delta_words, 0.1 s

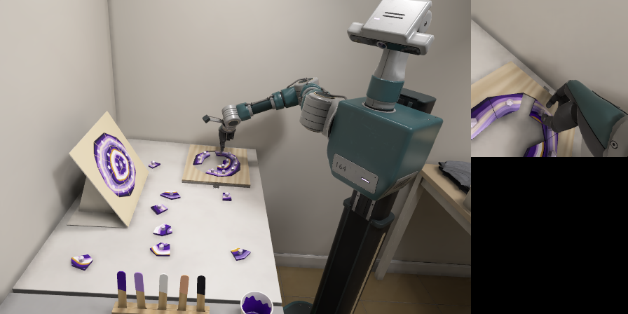R 6 661 1338, 1 100 0, -11 0 99, 7, tips 15 31 124, 15 62 125, 7 45 63, -10 43 56, -22 42 51. Base. Camera 1512, 5 47 88, 99 -10 0

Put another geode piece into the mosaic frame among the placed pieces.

R left 3 up 23 near 9 ccw 2 open 2t500499500i500502500m500500505r500499505l500499503 B500500500
